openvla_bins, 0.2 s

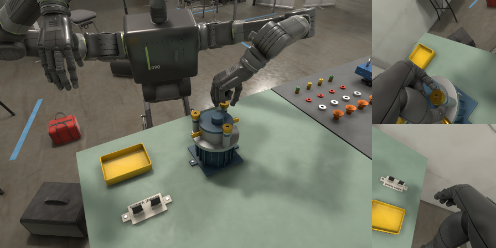R -284 -132 621, 5 76 65, 17 63 -75, 96, tips 15 -12 123, 21 106 124, 4 106 125, -13 107 122, -28 104 102. L 120 -66 743, 5 76 65, 100 -5 -2, 20, tips 14 -23 124, 15 -72 126, 7 -43 73, -10 -42 65, -22 -39 59. Base. Camera 1417, -5 -76 -65

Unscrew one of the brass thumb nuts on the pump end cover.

128 128 128 128 128 128 255 128 128 128 128 128 128 128 128 128 128 128 128 128 128 128 128 127 128 132 189 180 52 128 128 128 128 128 128 127 127 130 128 129 129 128 128 128 128 128 128
